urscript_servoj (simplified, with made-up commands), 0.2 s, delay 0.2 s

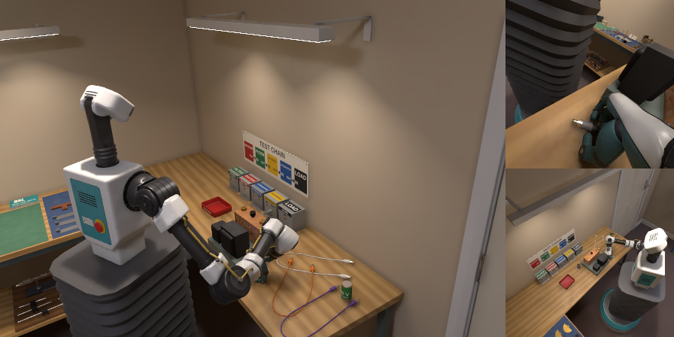R joints -1 41 103 82 -104 -66, 278 -315 -3, -31 1 -95, 2 100 0, 13, tips 17 27 106, 18 67 107, 6 43 74, -10 40 67, -22 39 60. Torso joints 363. Base. Camera -686 -1004 997, 75 51 -41, 54 -84 -6
servoj([-0.0161, 0.7168, 1.7979, 1.4374, -1.8143, -1.1602])
rq_move(219)
set_thumb([0.017, 0.027, 0.106])
set_index([0.018, 0.067, 0.107])
set_middle([0.006, 0.043, 0.074])
set_ring([-0.010, 0.040, 0.067])
set_little([-0.022, 0.039, 0.060])
set_torso([0.363])
set_base([0.000, 0.000, 0.0000])

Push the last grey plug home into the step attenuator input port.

servoj([-0.0149, 0.7089, 1.7915, 1.4270, -1.8154, -1.1671])
rq_move(236)
set_thumb([0.017, 0.031, 0.107])
set_index([0.018, 0.062, 0.108])
set_base([0.000, 0.000, 0.0002])
